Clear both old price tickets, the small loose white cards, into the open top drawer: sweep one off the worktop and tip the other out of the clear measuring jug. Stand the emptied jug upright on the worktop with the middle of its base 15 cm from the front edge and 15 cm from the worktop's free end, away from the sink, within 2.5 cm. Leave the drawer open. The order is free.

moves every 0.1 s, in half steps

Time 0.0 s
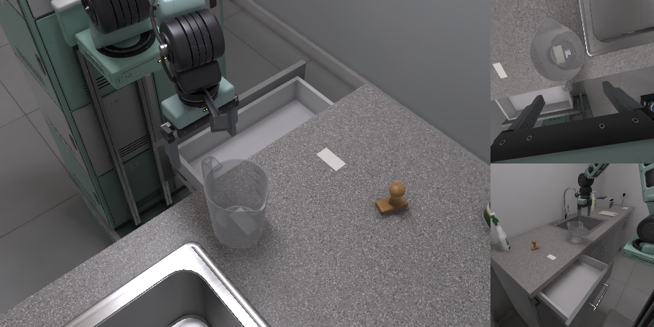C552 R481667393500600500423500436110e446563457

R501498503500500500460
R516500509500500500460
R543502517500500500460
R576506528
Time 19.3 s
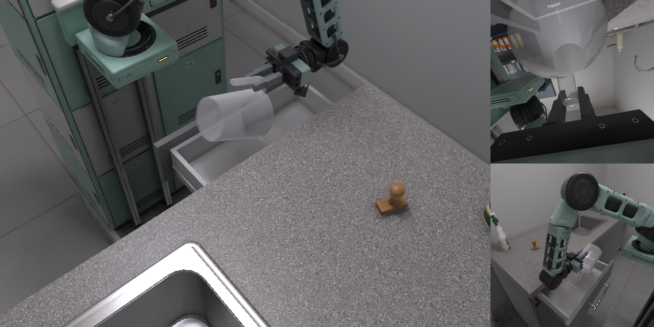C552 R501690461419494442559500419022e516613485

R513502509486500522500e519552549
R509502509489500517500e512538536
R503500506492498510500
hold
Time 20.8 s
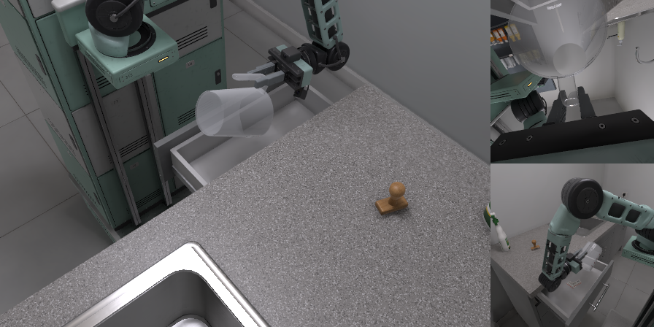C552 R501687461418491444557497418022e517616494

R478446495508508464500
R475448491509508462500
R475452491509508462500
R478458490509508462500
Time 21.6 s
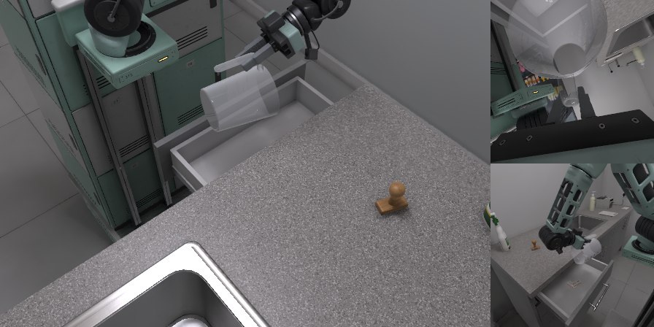C552 R496673457422542455542483411022e492581487

R522478485510508460500
R532474483510508460500
R540472481509508462500
R547478480510508460500
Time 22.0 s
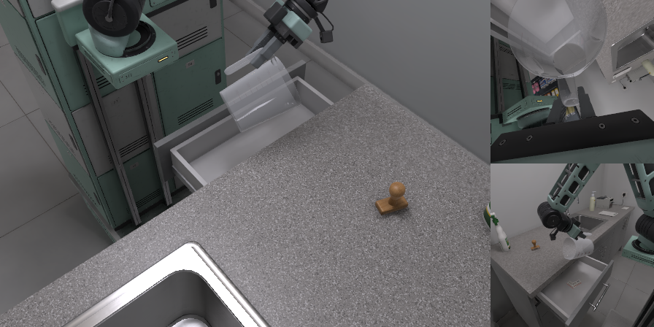C552 R502668453434565463532479407022e481572483

R552484480510508460500
R556490481510508460500
R559496480509508462500
R563500480509508462500
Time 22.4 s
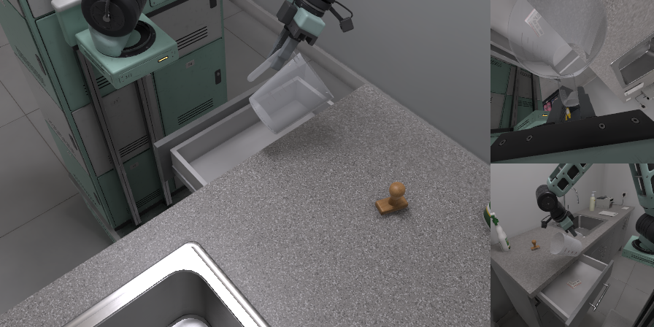C552 R514667449452583472521479404022e474568480

R565504481510508460500
R570508481510508460500
R567512482510508460500
R566516484510508460500
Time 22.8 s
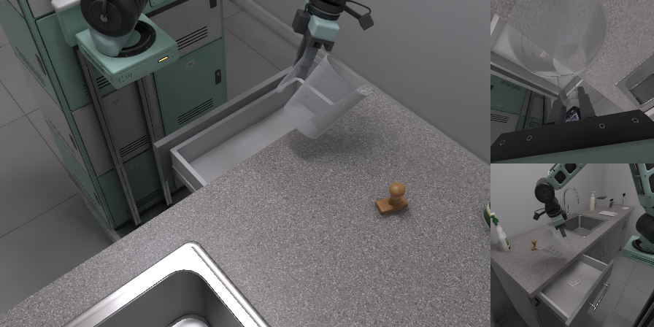C552 R527669445475595480510482402022e473568476

R565518485510508460500
R562524486510508460500
R558530486510508460500
R551538489510508460500
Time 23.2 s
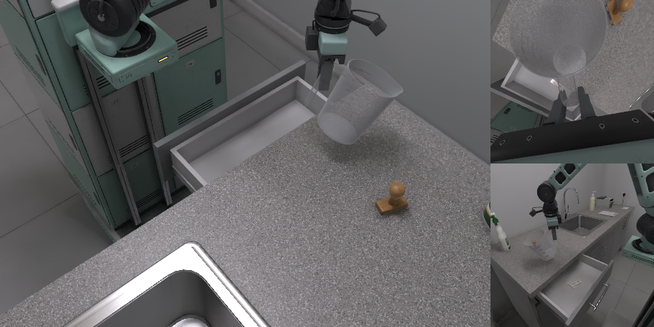C552 R539675442501599488501488401022e472568472

R548544492510508460500
R541550495510508460500
R533554498510508460500
R523558499510506465500
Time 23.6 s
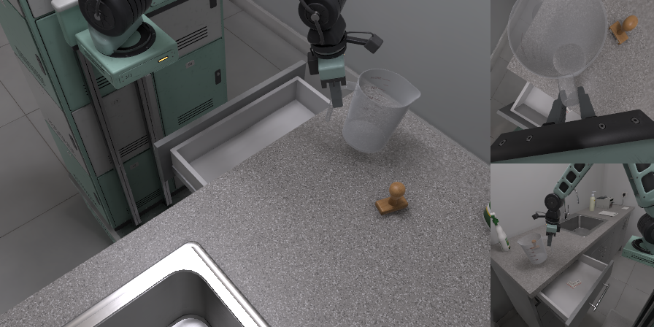C552 R548685440527596495493496400022e473570466

R516554500507506470500
R508544502505504482500
R502530505502502492500
R498518504
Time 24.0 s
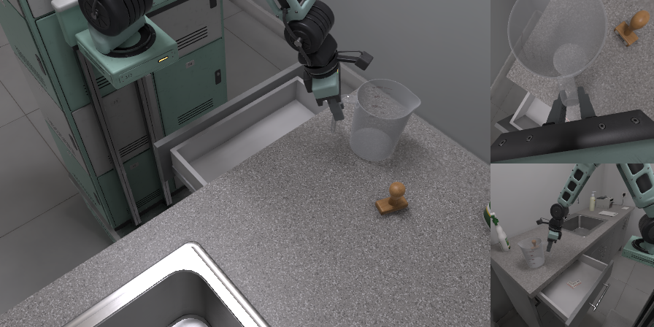C552 R549693440536593497491500400022e475573458

R499510502
R499504502
hold
R496498503501500498500
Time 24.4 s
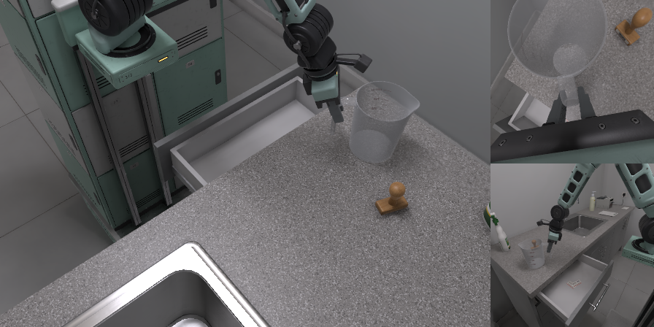C552 R549694440537593497491500400022e476574457

R499498502
R499498502
hold
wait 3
R500498504
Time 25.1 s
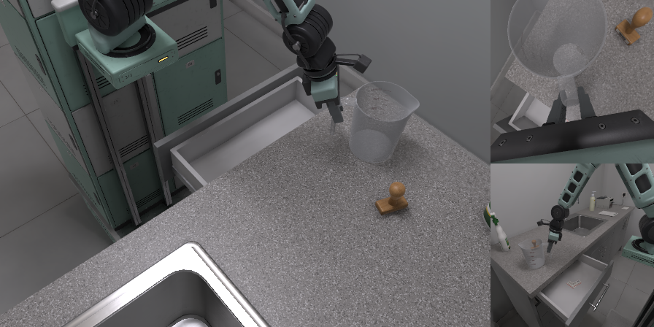C552 R549694440537593497491501400022e476574457

hold
hold
R499498502
hold
R499498502500500500533
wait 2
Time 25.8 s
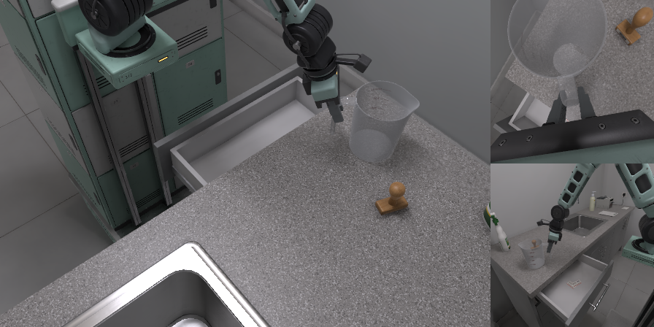C552 R549694441537593497491500400030e476574457

hold
hold
hold
R495488502500500500525
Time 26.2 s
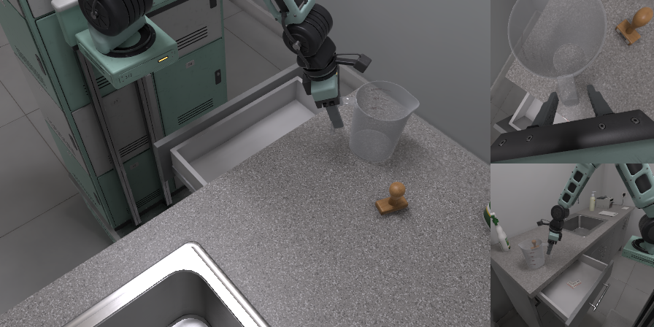C552 R549694441537593497491501400055e476574457

R485466503
R470438504
R456414506
R444404506
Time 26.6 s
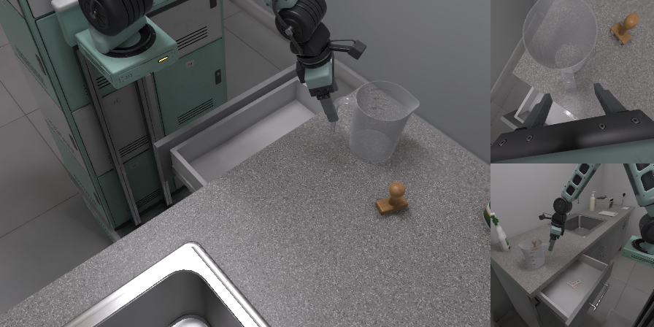C552 R544684441537593497491501400080e467568461

R439404508
R442416507
R451434505
R468458505
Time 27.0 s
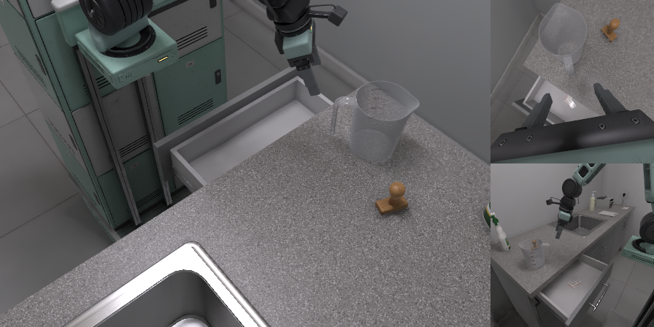C552 R533668442537593497491500400080e450560470

R485482503
hold
hold
hold
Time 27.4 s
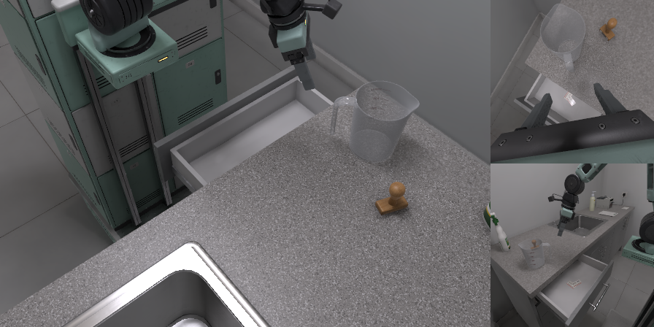C552 R531666442537593497491501400080e448559472

hold
hold
hold
hold
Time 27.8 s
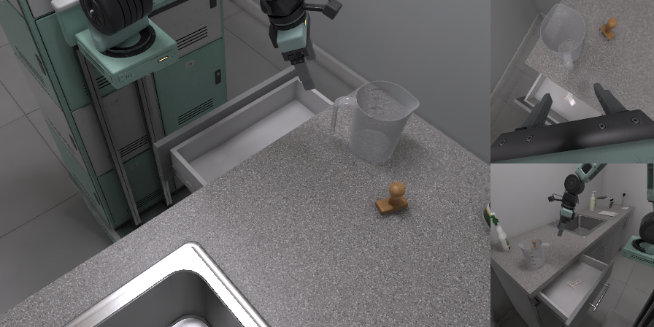C552 R531666442537593497491501400080e448559472

hold
hold
hold
hold
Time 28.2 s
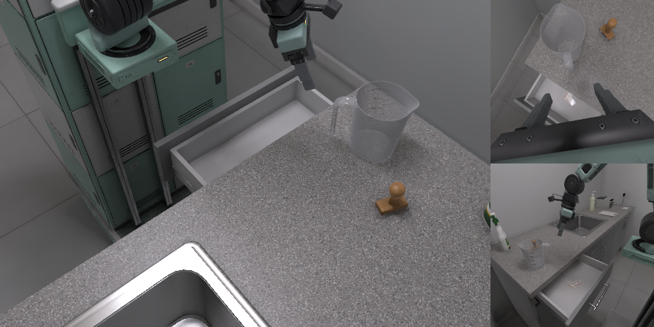C552 R531666442537593497491501400080e448559472

done
